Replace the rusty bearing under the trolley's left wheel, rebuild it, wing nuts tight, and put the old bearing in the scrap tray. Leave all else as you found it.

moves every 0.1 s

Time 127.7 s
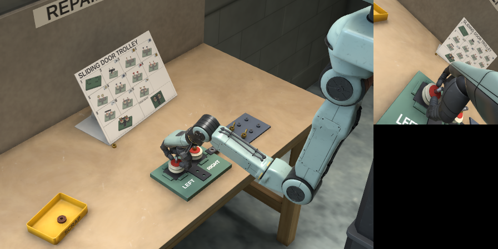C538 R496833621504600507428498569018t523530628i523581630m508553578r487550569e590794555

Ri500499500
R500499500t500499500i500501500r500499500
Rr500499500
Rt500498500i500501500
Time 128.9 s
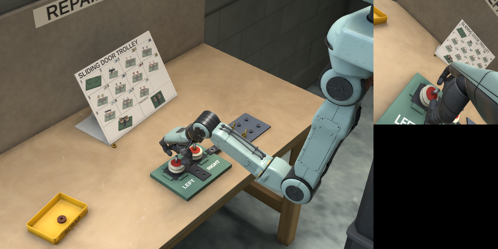C538 R496827621504600508428498569028t522523628i522590630m508552587r487548579e589794555

R500477500
R500484500
R500492500
hold
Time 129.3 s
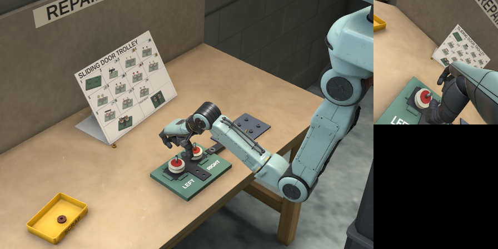C538 R496820621504600508428498569028t522523628i522590630m508552590r487548580e587793556

hold
B501500500
B507500500
B519500500
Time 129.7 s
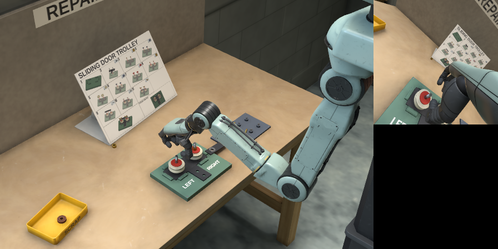C538 R495820622504600508428498569028t522523628i522590630m508552590r487548580e586793557

B533500500
B543500501
B550500501
B551500501
